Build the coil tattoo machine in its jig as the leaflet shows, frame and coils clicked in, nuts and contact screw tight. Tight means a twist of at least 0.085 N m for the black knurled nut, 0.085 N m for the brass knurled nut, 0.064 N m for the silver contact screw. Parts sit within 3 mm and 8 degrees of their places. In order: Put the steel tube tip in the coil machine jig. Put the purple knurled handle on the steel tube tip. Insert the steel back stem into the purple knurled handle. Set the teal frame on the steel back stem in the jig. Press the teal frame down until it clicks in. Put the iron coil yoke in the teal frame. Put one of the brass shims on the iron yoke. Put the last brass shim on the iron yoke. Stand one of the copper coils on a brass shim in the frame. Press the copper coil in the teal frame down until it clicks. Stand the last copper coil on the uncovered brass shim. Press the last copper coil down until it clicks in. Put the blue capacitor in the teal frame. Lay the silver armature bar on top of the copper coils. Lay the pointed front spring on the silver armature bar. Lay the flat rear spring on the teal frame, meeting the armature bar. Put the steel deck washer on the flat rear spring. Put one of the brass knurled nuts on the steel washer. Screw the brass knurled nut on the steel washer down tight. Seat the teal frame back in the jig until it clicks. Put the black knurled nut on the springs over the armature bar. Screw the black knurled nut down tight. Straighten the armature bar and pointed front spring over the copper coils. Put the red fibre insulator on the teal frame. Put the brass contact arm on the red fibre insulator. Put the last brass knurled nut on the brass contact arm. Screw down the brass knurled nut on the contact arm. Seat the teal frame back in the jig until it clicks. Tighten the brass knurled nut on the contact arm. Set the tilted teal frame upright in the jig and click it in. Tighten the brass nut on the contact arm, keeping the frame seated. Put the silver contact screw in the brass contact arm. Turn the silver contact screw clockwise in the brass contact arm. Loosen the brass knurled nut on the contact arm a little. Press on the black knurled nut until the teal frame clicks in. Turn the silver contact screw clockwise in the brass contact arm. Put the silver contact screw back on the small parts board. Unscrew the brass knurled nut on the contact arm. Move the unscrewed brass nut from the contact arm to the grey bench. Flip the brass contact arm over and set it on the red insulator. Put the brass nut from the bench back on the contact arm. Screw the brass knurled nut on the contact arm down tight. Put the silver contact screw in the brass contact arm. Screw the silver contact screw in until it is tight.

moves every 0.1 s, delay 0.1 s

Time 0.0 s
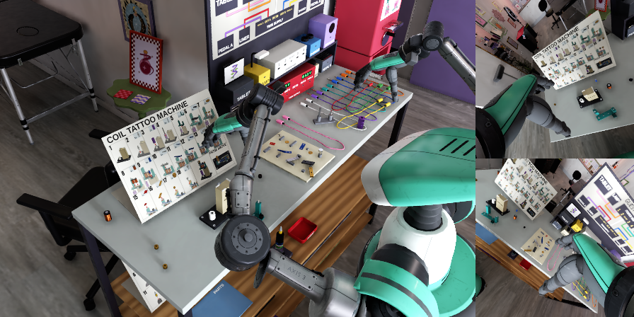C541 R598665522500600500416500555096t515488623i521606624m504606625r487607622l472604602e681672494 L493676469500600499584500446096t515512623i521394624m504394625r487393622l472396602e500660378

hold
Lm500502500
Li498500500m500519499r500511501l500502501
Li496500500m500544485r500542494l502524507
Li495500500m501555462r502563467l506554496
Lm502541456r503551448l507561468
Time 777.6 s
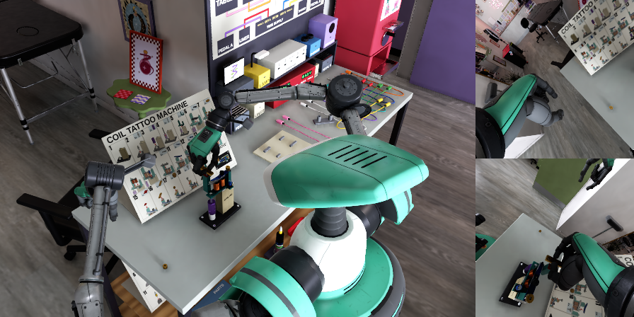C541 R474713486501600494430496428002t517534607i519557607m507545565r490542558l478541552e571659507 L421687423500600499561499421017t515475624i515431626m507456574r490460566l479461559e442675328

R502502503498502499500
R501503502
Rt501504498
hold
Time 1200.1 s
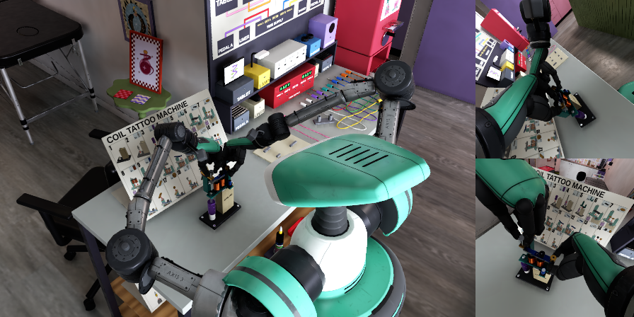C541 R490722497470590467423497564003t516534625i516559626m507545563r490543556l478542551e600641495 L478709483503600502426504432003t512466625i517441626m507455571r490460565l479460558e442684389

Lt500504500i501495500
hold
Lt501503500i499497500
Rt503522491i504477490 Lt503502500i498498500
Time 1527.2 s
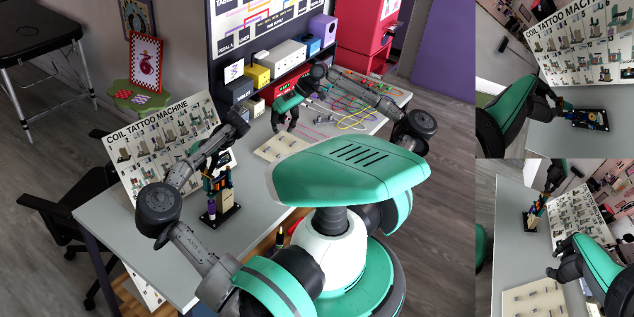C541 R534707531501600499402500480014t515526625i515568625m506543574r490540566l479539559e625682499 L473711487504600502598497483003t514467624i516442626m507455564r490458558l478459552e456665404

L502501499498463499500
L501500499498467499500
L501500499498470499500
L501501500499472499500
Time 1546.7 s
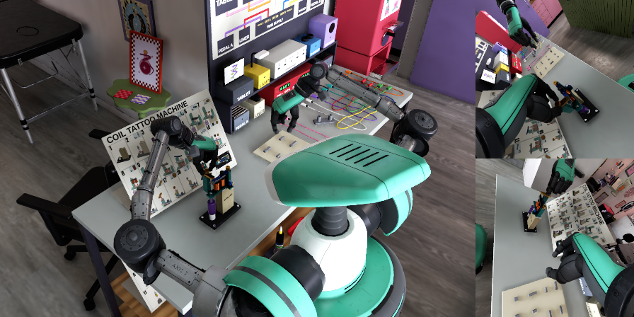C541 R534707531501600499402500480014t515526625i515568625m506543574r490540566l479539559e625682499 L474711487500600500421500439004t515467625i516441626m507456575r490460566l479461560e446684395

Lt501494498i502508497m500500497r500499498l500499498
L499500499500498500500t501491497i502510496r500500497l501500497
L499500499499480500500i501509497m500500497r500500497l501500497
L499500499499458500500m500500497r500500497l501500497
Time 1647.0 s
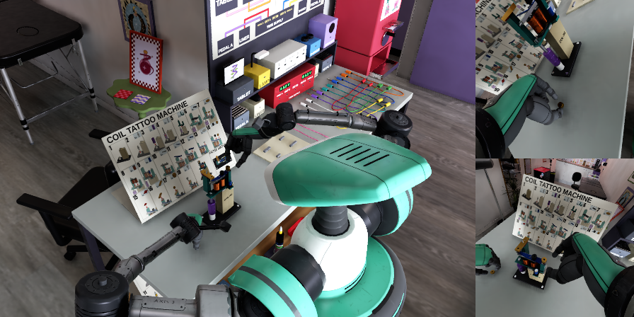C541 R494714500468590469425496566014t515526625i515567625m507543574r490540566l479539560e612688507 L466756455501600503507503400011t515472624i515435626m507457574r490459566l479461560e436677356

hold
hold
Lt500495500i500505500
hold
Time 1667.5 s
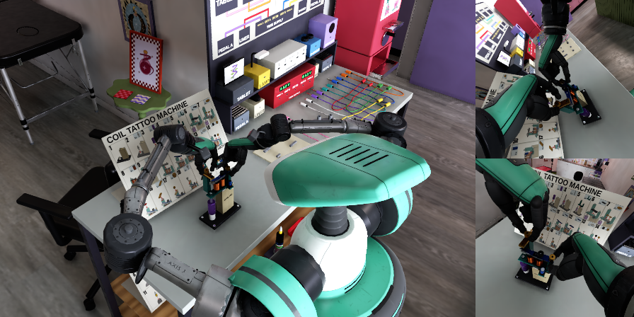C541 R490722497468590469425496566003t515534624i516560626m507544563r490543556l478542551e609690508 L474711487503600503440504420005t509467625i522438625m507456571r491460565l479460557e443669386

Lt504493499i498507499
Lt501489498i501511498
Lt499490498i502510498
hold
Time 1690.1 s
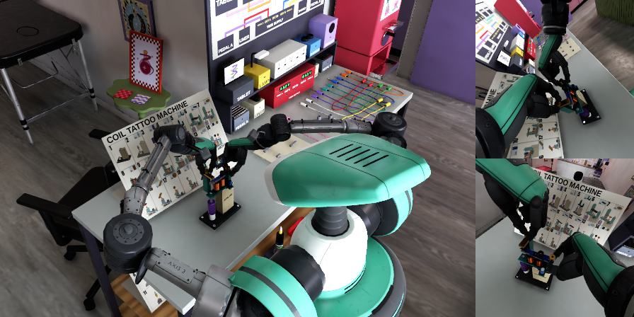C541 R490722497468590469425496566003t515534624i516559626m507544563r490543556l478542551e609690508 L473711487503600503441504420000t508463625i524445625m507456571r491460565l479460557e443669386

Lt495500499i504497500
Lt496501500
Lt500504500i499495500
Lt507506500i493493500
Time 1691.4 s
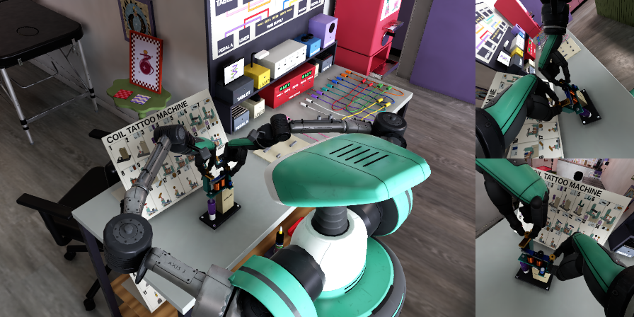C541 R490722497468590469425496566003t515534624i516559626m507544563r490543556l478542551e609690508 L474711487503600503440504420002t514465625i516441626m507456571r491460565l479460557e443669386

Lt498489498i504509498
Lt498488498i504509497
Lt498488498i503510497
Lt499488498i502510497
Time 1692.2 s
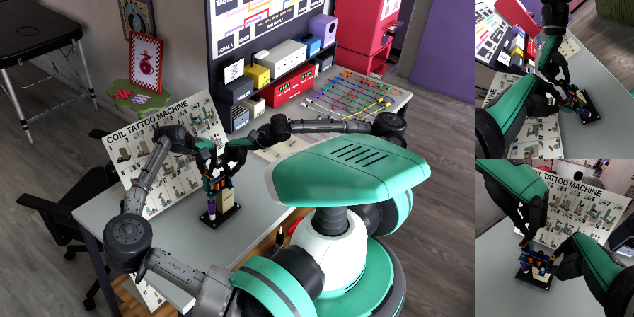C541 R490722497468590469425496566003t515534624i516559626m507544563r490543556l478542551e609690508 L473711487503600503441504420000t505462625i525445626m507456571r491460565l479460557e443669386

Lt499503500i501496500
Lt505506500i496494500
Lt511506500i491494500
Lt512505500i489495500
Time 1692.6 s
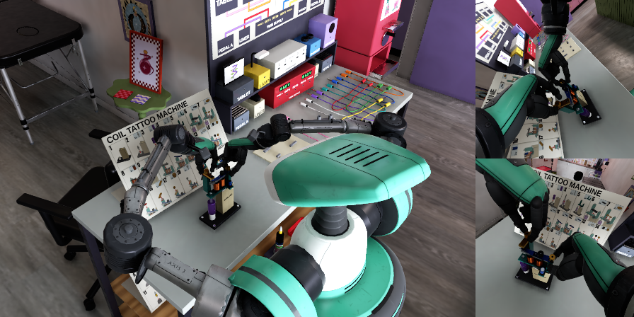C541 R490722497468590469425496566003t515534624i516559626m507544563r490543556l478542551e609690508 L473711487503600503440504420003t506466625i524439626m507456571r491460565l479460557e443669386

Lt508500500i493500500
Lt504495499i497506499
Lt501490498i500511498
Lt501489498i501511498
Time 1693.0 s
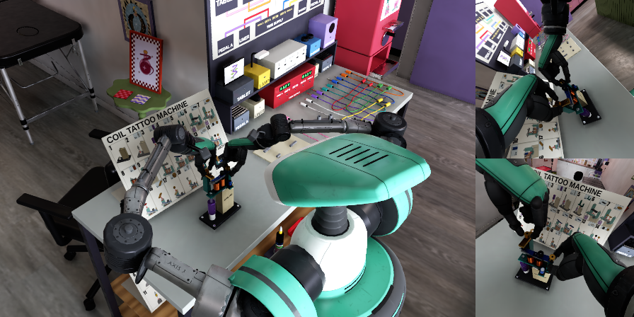C541 R490722497468590469425496566003t515534624i516559626m507544563r490543556l478542551e609690508 L473711487503600503440504420004t516467625i516440625m507456571r491460565l479460557e443669386

Lt498490498
Li502509498
Lt498490497i503509497
Lt498490497i504509497
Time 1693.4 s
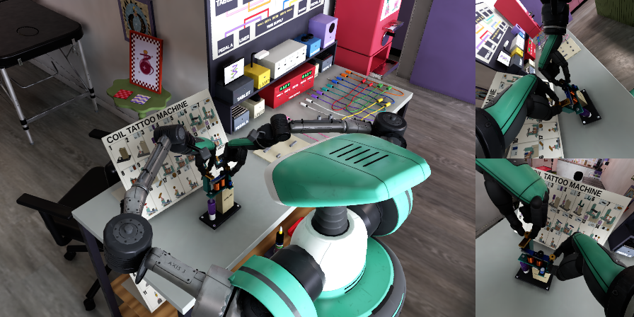C541 R490722497468590469425496566003t515534624i516559626m507544563r490543556l478542551e609690508 L474711487503600503440504420002t514465625i516441626m507456571r491460565l479460557e443669386

Lt498489498i504509497
Lt498488498i503510497
Lt499488498i502510497
Lt500487497
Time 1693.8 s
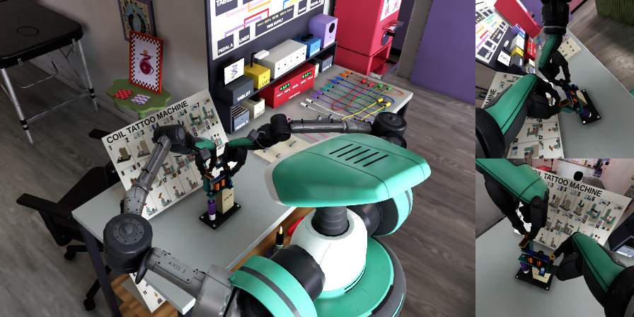C541 R490722497468590469425496566003t515534624i516559626m507544563r490543556l478542551e609690508 L473711487503600503441504420000t510464626i522443626m507456571r491460565l479460557e443669386

Lt501488498
Lt495498499i503500500
Lt494500499i505498500
Lt496501499i504496500
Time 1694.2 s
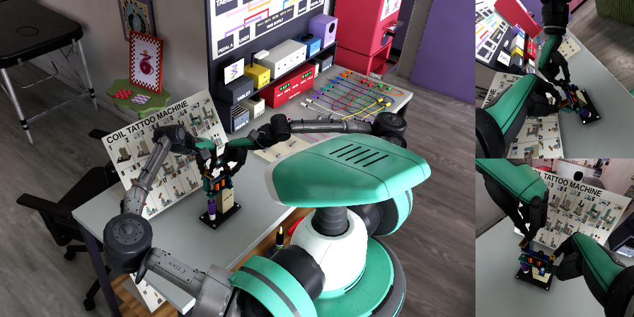C541 R490722497468590469425496566003t515534624i516559626m507544563r490543556l478542551e609690508 L473711487503600503441504420000t504462625i526444625m507456571r491460565l479460557e443669386

Lt502505500i499494500
Lt508507500i492493500
Lt512506500i489495500
Lt510502500i491499500
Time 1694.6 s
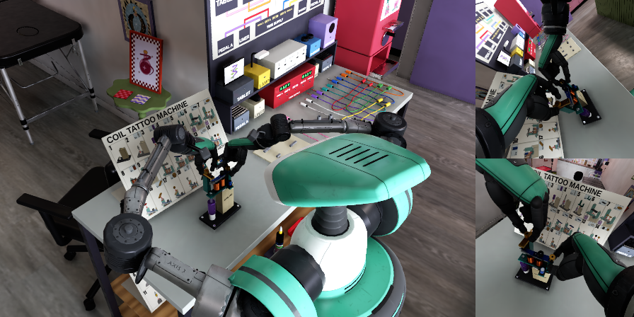C541 R490722497468590469425496566003t515534624i516559626m507544563r490543556l478542551e609690508 L473711487503600503440504420006t508467625i522437625m507456571r491460565l479460557e443669386

Lt506497499i496504499
Lt502491499i499509499
Lt501489498i501511498
L500500500t498490498i501509498
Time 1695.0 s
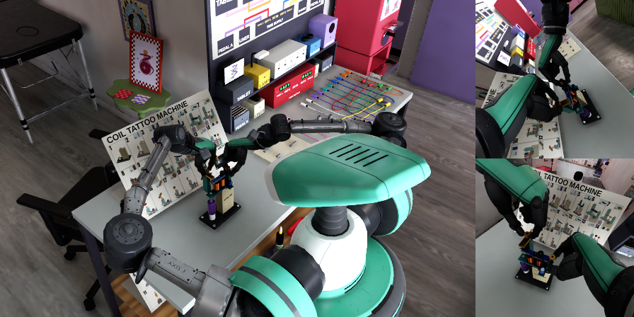C541 R490722497468590469425496566003t515534624i516559626m507544563r490543556l478542551e609690508 L473711487503600503440504420003t516466625i516441625m507456571r491460565l479460557e443669386

hold
Li503509498
Lt498490498
Lt497489498i504509498
Lt497488498i503510497
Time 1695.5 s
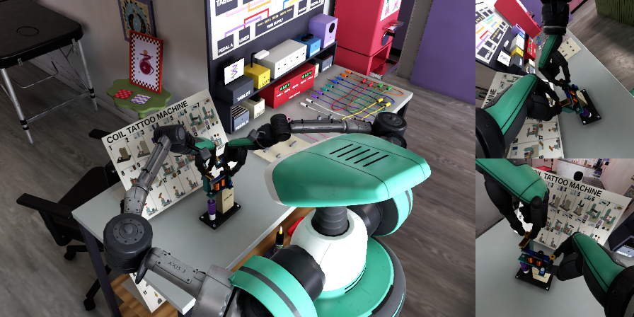C541 R490722497468590469425496566003t515534624i516559626m507544563r490543556l478542551e609690508 L473711487503600503441504420002t513465625i518442626m507456571r491460565l479460557e443669386

Li503510497
Lt500488498
Lt501488498i500510497
Lt497498500i502501500
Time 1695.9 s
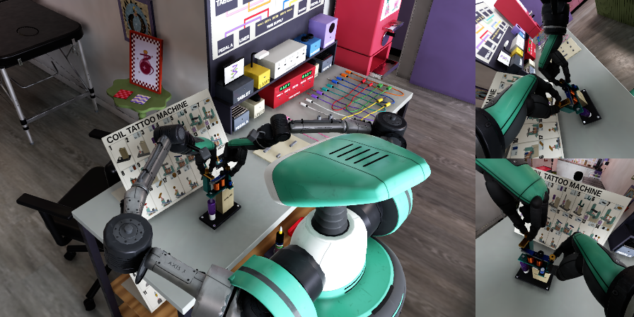C541 R490722497468590469425496566003t515534624i516559626m507544563r490543556l478542551e609690508 L473711487503600503441504420000t508463625i523444626m507456571r491460565l479460557e443669386

Lt496500500i505498500
Lt496501500
Lt500503500i501495500
Lt506506500i495494500
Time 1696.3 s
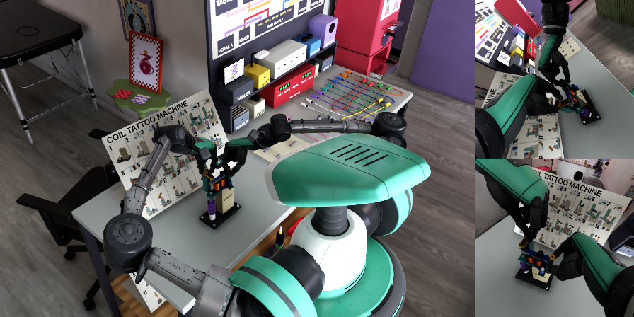C541 R490722497468590469425496566003t515534624i516559626m507544563r490543556l478542551e609690508 L473711487503600503440504420000t503462625i527443626m507456571r491460565l479460557e443669386

Lt511506500i490494500
Lt511505500i489496500
Lt507500499i493501499
Lt503494499i498507499
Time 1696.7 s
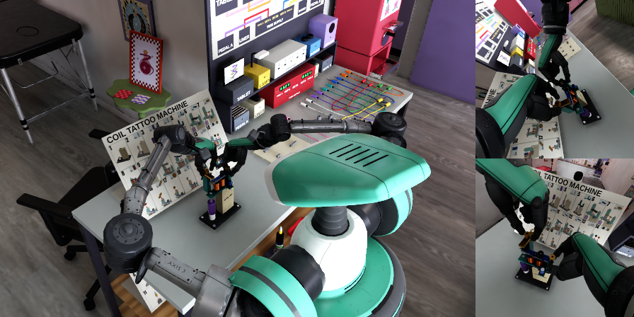C541 R490722497468590469425496566003t515534624i516559626m507544563r490543556l478542551e609690508 L473711487503600503440504420007t513468625i518436626m507456572r491460565l479460557e443669386

Lt501489498i501511498
Lt499489498i502510498
Li501509498
Lt498490497i502509497
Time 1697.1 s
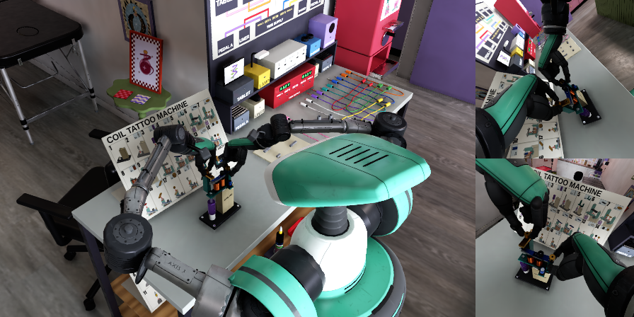C541 R490722497468590469425496566003t515534624i516559626m507544563r490543556l478542551e609690508 L474711487503600503440504420002t515465625i516441626m507456572r491460565l479460557e443669386

Rt501518494 Lt498490497
Lt497489497i503509497
Li504509497
Lt497488498i504510498
Lt498488498
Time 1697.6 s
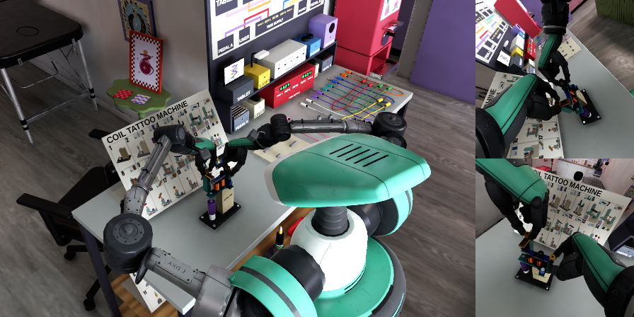C541 R490722497468590469425496566003t515534624i516559626m507544563r490543556l478542551e609690508 L473711487503600503441504420000t510464625i521443626m507456572r491460565l479460557e443669386

Lt500488498i501510497
Lt497497500i502502500
Lt496499500i504499500
Lt495501500i504498500
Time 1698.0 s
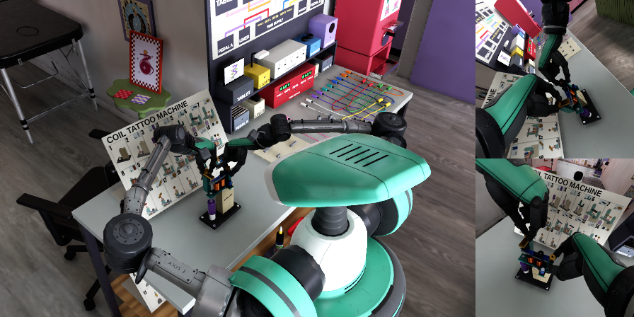C541 R490722497468590469425496566003t515534624i516559626m507544563r490543556l478542551e609690508 L473711487503600503441504420000t506462626i525444626m507456572r491460565l479460557e443669386

Lt498502499i502496499
Lt504505500i497494500
Lt509506500i491493500
Lt512506500i489495500
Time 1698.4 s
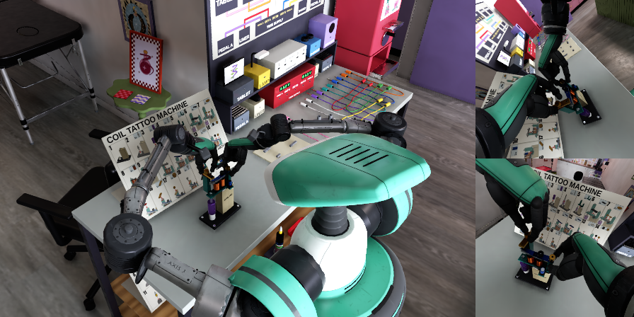C541 R490722497468590469425496566003t515534624i516559626m507544563r490543556l478542551e609690508 L473711487503600503440504420005t507466625i523438626m507456572r491460565l479460557e443669386

Lt509502500i492499500
Lt505496499i497505499
Lt502490498i500510498
Lt501488498i501511498
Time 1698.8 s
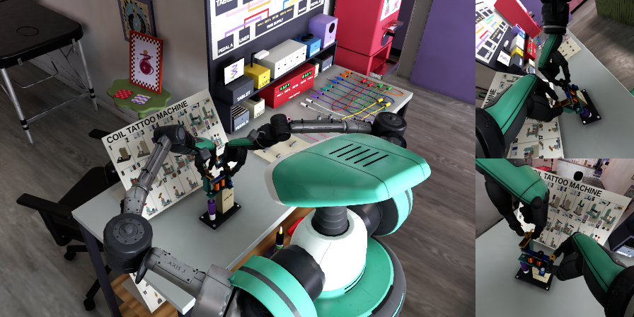C541 R490722497468590469425496566003t515534624i516559626m507544563r490543556l478542551e609690508 L473711487503600503440504420005t516467625i516439625m507456572r491460565l479460557e443669386

Lt498490498i501509498
Li502509498
Lt497490497
Li503509497
Lt497489497i504509497
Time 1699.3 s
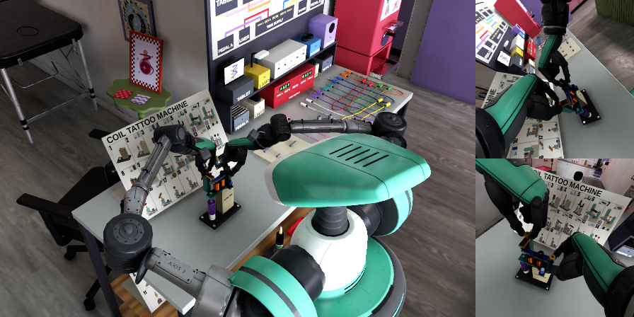C541 R490722497468590469425496566003t515534624i516559626m507544563r490543556l478542551e609690508 L474711487503600503440504420002t514465625i517441626m507456572r491460565l479460557e443669386

Lt497488497i504510497
Lt498487498
L500500500t499487498i501510497
hold
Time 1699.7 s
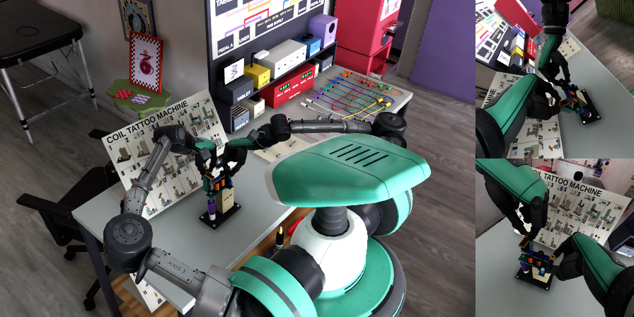C541 R490722497468590469425496566003t515534624i516559626m507544563r490543556l478542551e609690508 L473711487503600503441504420000t509463625i522444625m507456572r491460565l479460557e443669386

Lt496498499i503500500
Lt495501499i504498500
Lt496502500i504497500
Lt501504500i500495500
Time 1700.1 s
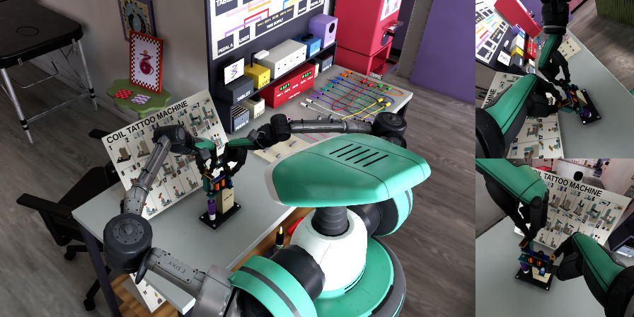C541 R490722497468590469425496566003t515534624i516559626m507544563r490543556l478542551e609690508 L473711487503600503441504420000t504462625i526444625m507456572r491460565l479460557e443669386

Lt507506500i493494500
Lt512506500i489494500
Lt511503500i490497500
Lt507498500i495502500
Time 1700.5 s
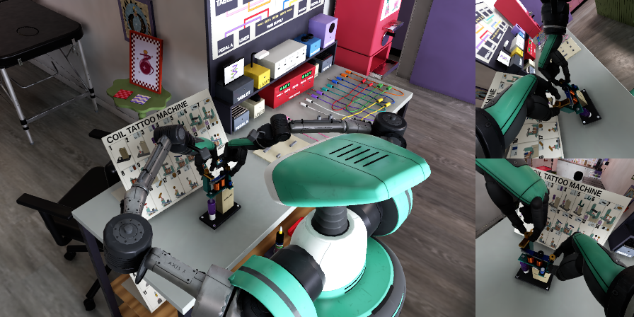C541 R490722497468590469425496566003t515534624i516559626m507544563r490543556l478542551e609690508 L473711487503600503440504420006t510467625i521437625m507456572r491460565l479460557e443669386

Lt503492499i499508499
Lt501489498i501512498
Lt498490498i501510498
hold
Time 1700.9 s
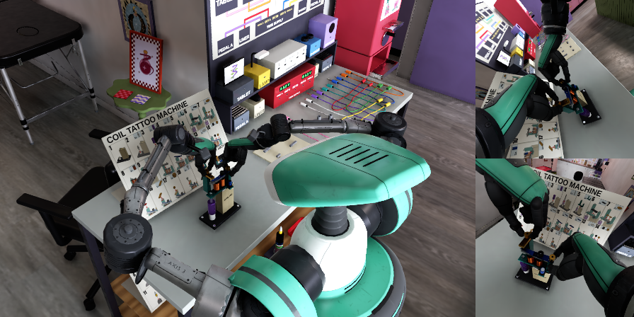C541 R490722497468590469425496566003t515534624i516559626m507544563r490543556l478542551e609690508 L473711487503600503440504420002t516465625i516441625m507456572r491460565l479460557e443669386

Li502509497
Lt497490497i503509497
Lt497489497i504509497
Lt497488497i504509497
Lt497488498i503510498
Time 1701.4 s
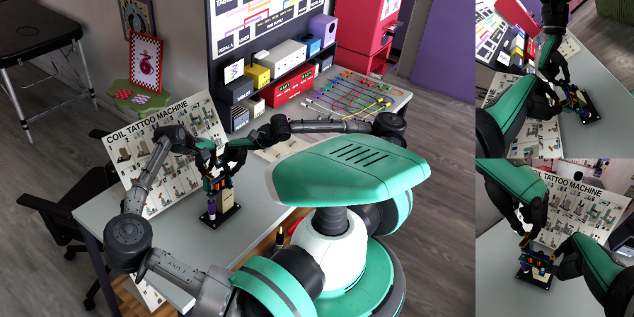C541 R490722497468590469425496566003t515534624i516559626m507544563r490543556l478542551e609690508 L474711487503600503440504420002t513465625i518442626m507456572r491460565l479460557e443669386

Lt498488498i502510498
Lt500488498
Lt497497499i502501499
Lt496500499i504499499
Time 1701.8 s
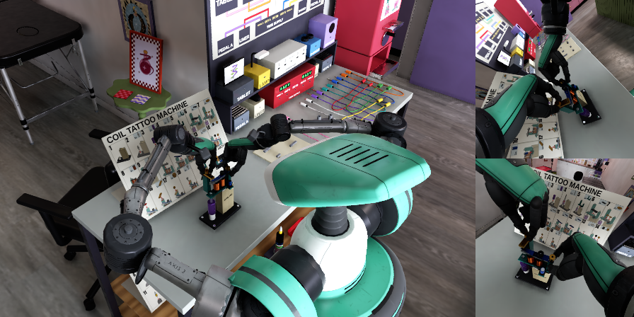C541 R490722497468590469425496566003t515534624i516559626m507544563r490543556l478542551e609690508 L473711487503600503441504420000t507462625i523445626m507456572r491460565l479460557e443669386

Lt495501500i504498500
Lt499503500i502496500
Lt505505500i496494500
Lt511506500i491494500
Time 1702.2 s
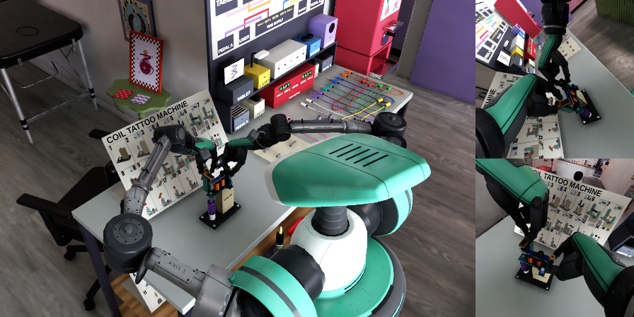C541 R490722497468590469425496566003t515534624i516559626m507544563r490543556l478542551e609690508 L473711487503600503440504420000t503464625i527442626m507456572r491460565l479460557e443669386

Lt512505500i489495500
Lt508501500i493500500
Lt504495499i497506499
Lt501490498i500511498
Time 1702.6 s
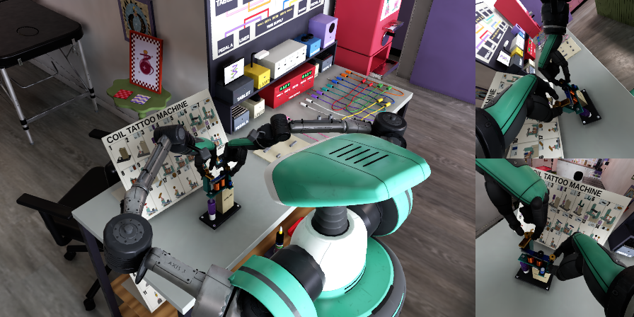C541 R490722497468590469425496566003t515534624i516559626m507544563r490543556l478542551e609690508 L473711487503600503440504420008t515469625i516436626m507456572r491460565l479460557e443669386

Rt503518494 Lt500489498i501511498
Lt498490498
Li502509498
Lt497490497i503509497
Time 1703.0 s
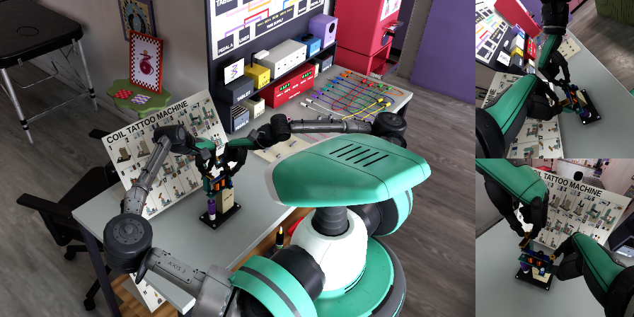C541 R490722497468590469425496566003t515534624i516559626m507544563r490543556l478542551e609690508 L474711487503600503440504420002t515465625i516441626m507456572r491460565l479460557e443669386

Li504509497
Lt497489497
Lt497488498i503510497
hold
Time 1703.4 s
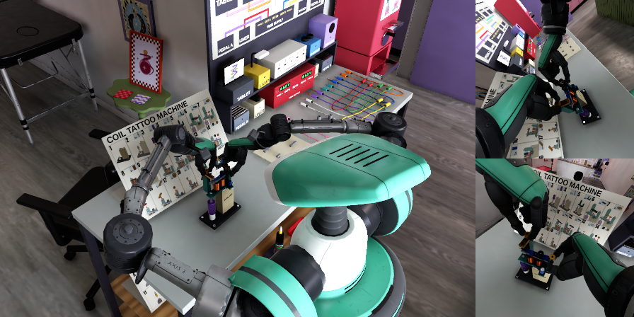C541 R490722497468590469425496566003t515534624i516559626m507544563r490543556l478542551e609690508 L474711487503600503441504420001t512465625i520442626m507456572r491460565l479460557e443669386

Lt499487498i502510497
hold
Lt495498499i503500500
Lt495501499i504497500
